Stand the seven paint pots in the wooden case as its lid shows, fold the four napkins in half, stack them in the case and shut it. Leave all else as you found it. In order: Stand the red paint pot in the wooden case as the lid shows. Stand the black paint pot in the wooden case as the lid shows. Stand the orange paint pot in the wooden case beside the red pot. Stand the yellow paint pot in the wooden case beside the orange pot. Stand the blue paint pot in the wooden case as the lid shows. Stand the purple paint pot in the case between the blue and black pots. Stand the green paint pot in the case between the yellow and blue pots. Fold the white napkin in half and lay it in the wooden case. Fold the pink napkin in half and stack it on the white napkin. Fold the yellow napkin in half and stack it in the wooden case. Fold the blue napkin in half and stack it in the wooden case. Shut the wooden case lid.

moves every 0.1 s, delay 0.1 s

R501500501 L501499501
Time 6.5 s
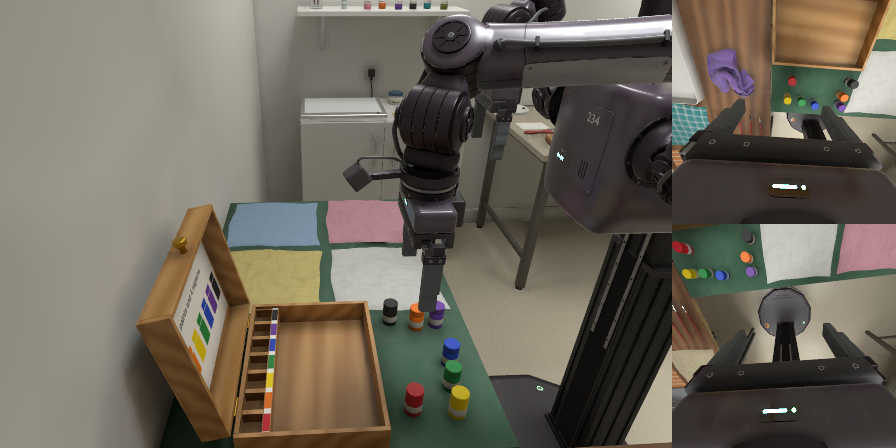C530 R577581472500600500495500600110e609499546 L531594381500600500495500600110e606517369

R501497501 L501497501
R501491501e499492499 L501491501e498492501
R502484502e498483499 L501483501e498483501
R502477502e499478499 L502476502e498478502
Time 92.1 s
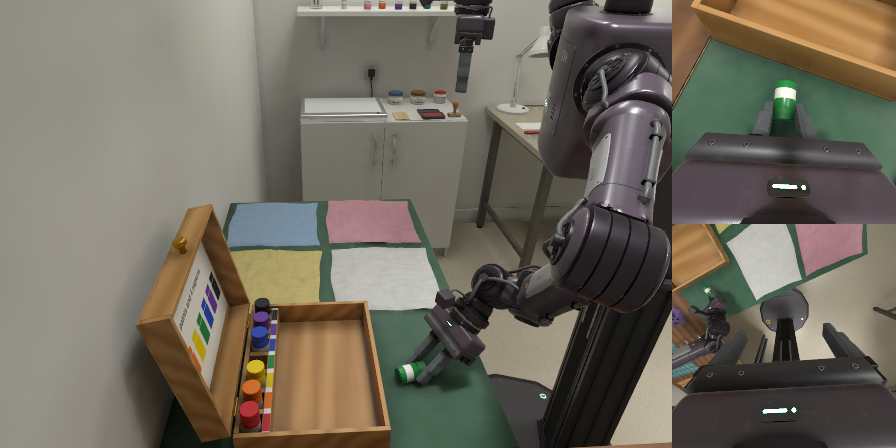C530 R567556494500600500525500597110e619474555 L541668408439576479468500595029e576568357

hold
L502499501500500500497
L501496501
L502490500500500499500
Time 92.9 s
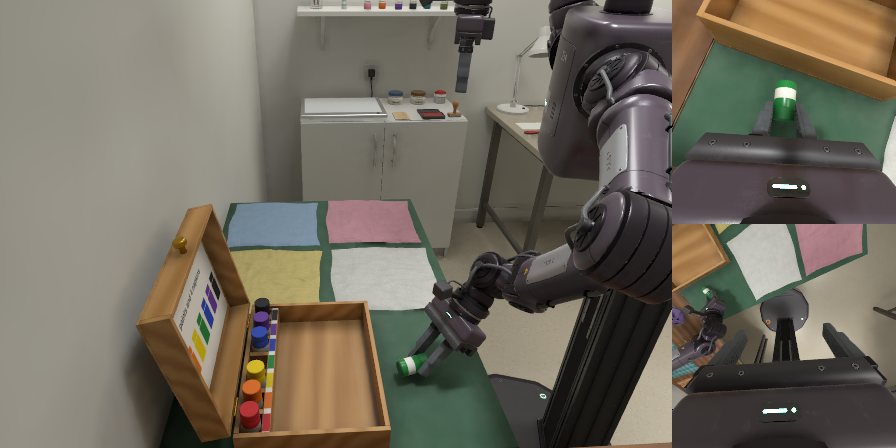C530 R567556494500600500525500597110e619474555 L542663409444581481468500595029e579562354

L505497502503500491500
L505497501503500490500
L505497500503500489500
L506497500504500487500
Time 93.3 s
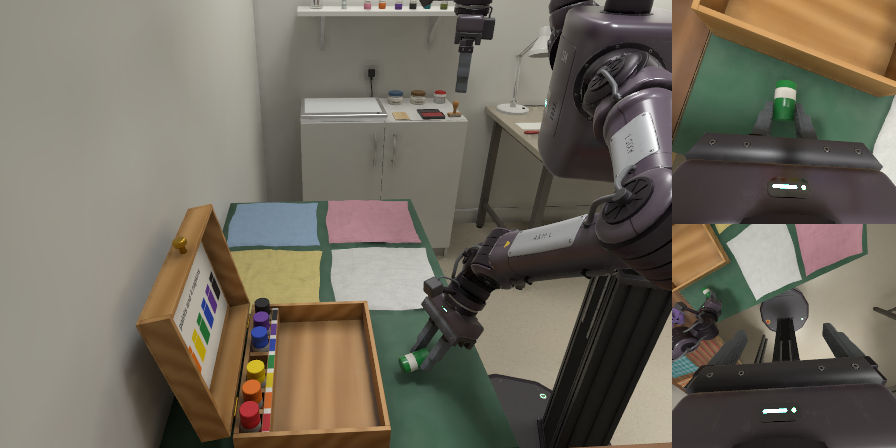C530 R567556494500600500525500597110e619474555 L543661409455588486468499595029e582555351

L507496500504500485500
L507496500504500485500
L506498501504500485500
L505499501504500485500
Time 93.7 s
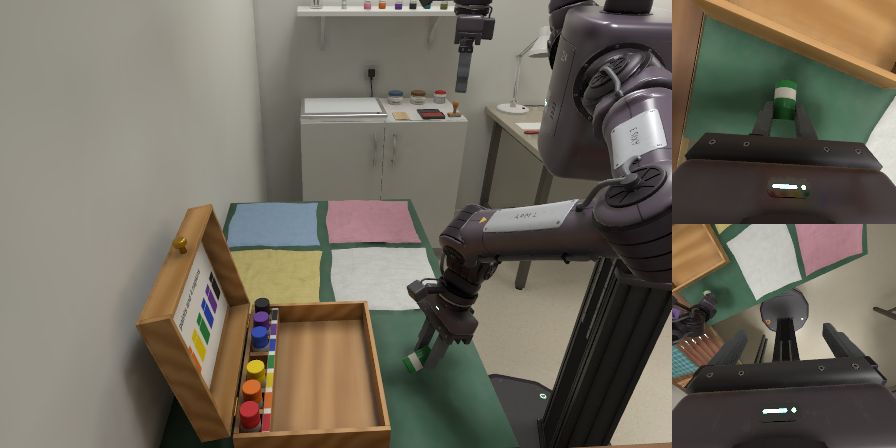C530 R567556494500600500525500597110e619474555 L545660409475597492468499595029e581553351

L505499501504500486500
L505500502504500486500
L505500502504500486500
L504499502505500486500
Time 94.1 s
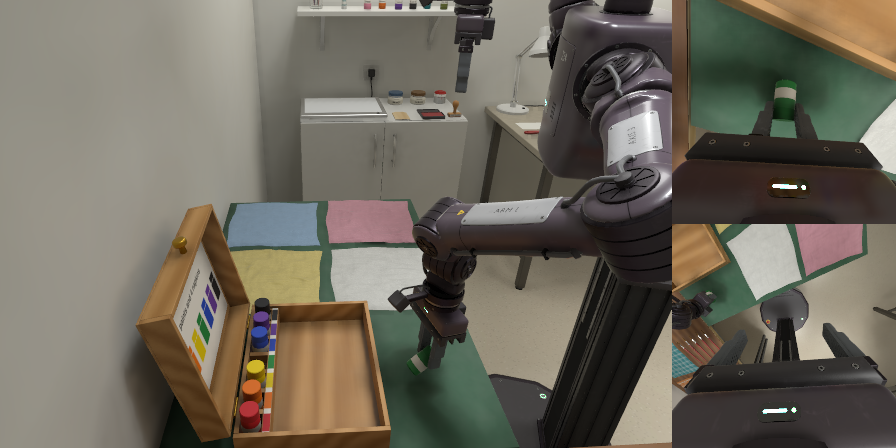C530 R567556494500600500525500597110e619474555 L547660410497600499468500595029e579554352

L504498501505501486500
L505498501504501486500
L505498501504500486500
L504499501504500486500
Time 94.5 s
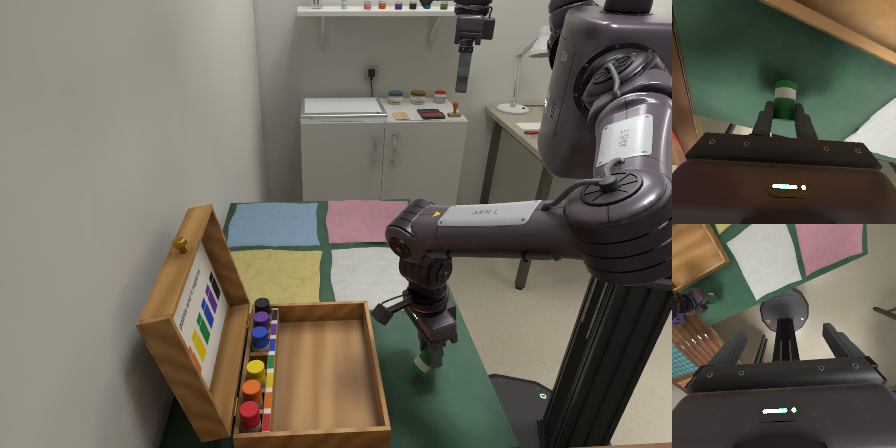C530 R567556494500600500525500597110e619474555 L548659410518598506468500595029e575556354

L504499501504500487500
L504499502504500487500e485507511
L504499502505500486500
L504500502505500486500
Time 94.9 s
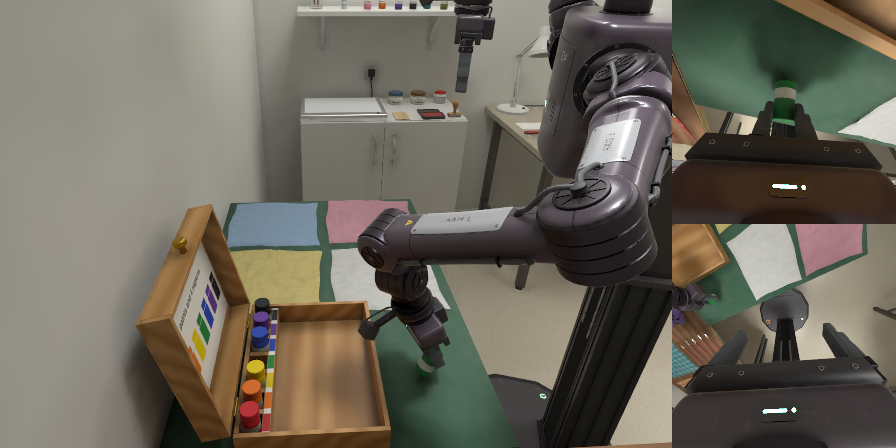C530 R567556494500600500525500597110e619474555 L549659410538591513468500595029e571559358

L506501501504500486500e482507515
L505500501504500486500e480504517
L504499501504500486500e480503519
L505499502504500486500e478501522
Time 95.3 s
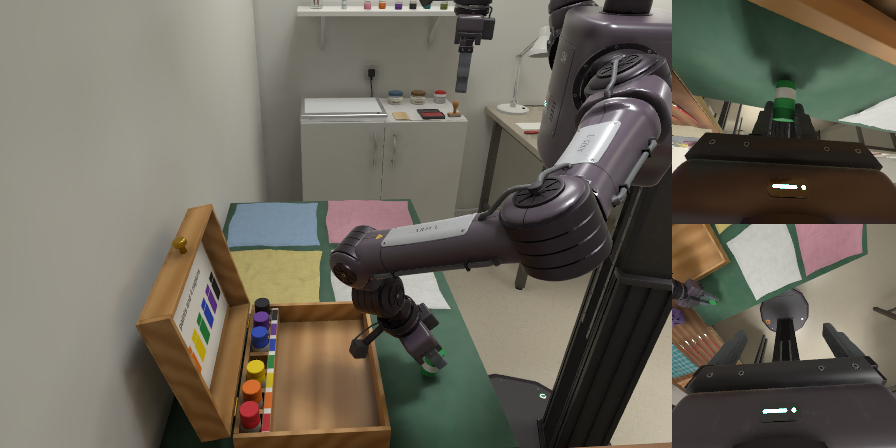C530 R567556494500600500525500597110e619475555 L551659411557580519468500595029e563562364

L504499502504500487500e473498526
L503500501504500488500e476497527
L501501500502500492500
L501502500501500496500
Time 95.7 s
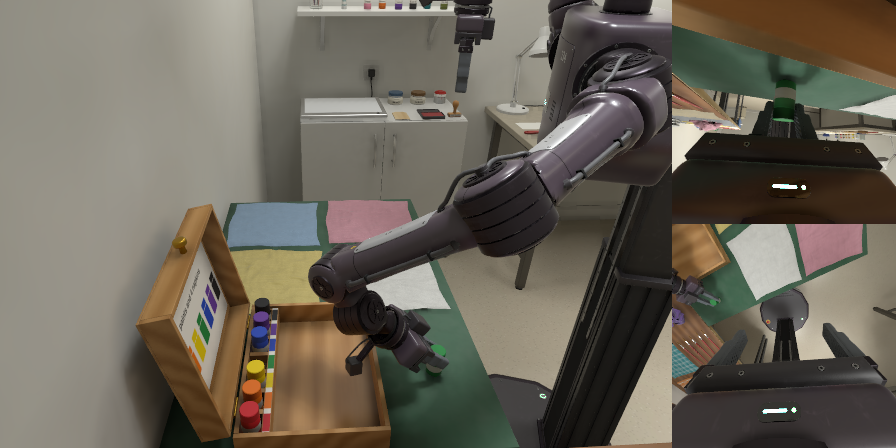C530 R567556494500600500525500597110e619474555 L552660411571566524468500595029e553562373

Le495500507
hold
L502499501
hold
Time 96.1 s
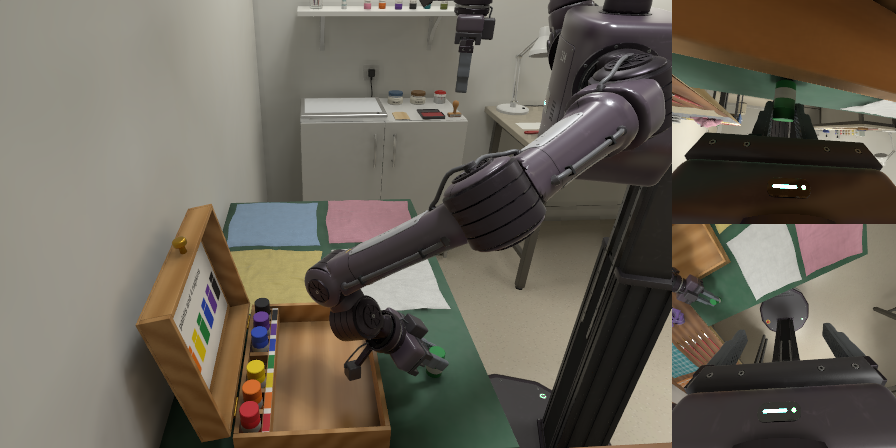C530 R567556494500600500525500597110e619474555 L552660411572564525468500595029e551562376

hold
L501501501
L501503501
hold
hold
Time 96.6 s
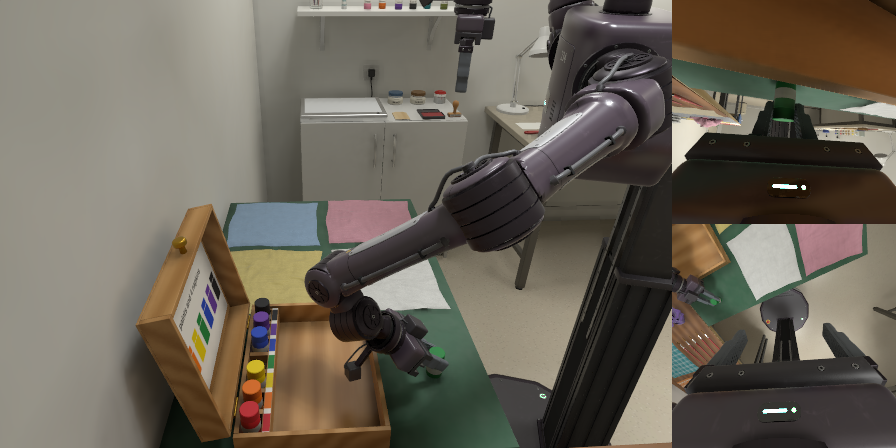C530 R567556494500600500525500597110e619474555 L552661411573564525468500595029e550562377

hold
L502502500500500501518
hold
hold
hold
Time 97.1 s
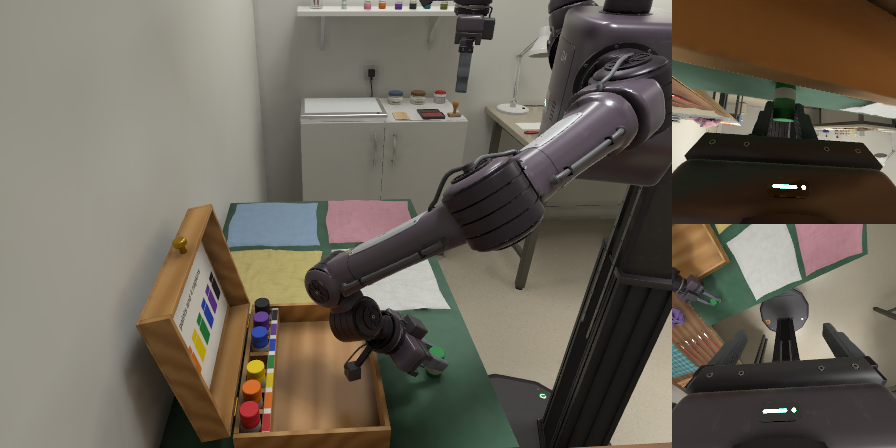C530 R567556494500600500525500597110e619474555 L552661411573564525468500595029e550562377

hold
hold
hold
hold
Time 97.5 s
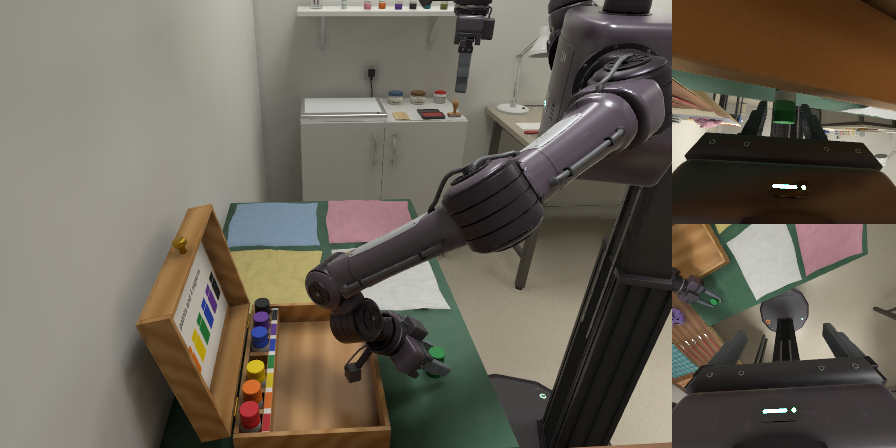C530 R567556494500600500525500597110e619475555 L552662411572564525468500595047e551563377

hold
hold
hold
L501499501499502503500e498494500
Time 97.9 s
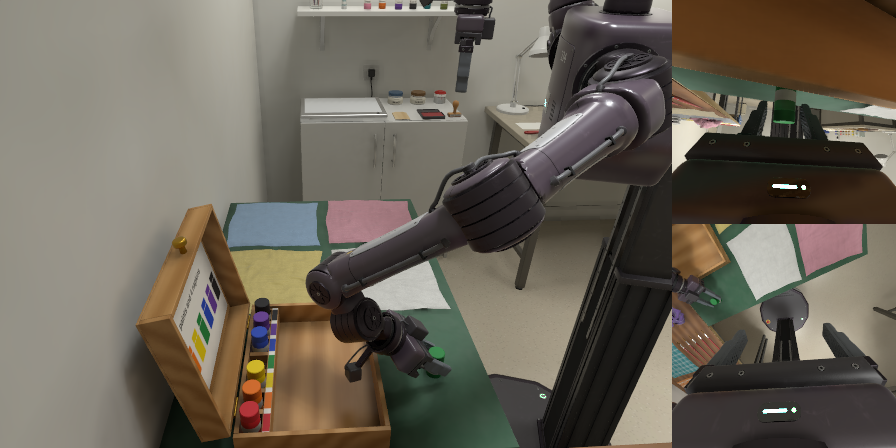C530 R567556494500600500525500597110e620475555 L552662411572565525468500595047e551563377

L501499501499505506500
L501498500498507510500e502485491
L501499500497508512500
L501499500497509513500
